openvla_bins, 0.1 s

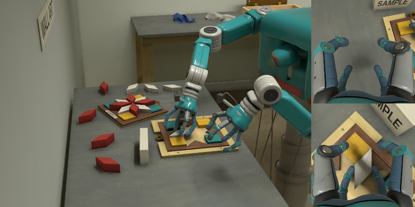R 83 99 1484, -32 94 -7, -21 0 98, 64, tips 0 -44 124, 44 0 123, 0 33 123, -33 0 123. L 193 107 1252, -62 69 37, -50 -71 48, 75, tips 0 45 123, 44 0 123, 0 -44 123, -44 0 123. Base. Camera 759, -2 -91 -42

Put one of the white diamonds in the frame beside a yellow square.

128 128 127 128 128 128 130 128 128 128 128 128 128 128 134 130 124 128 129 128 128 128 128 128 128 154 128 128 128 128 128 128 128 128 128 128 128 128 128 128 128
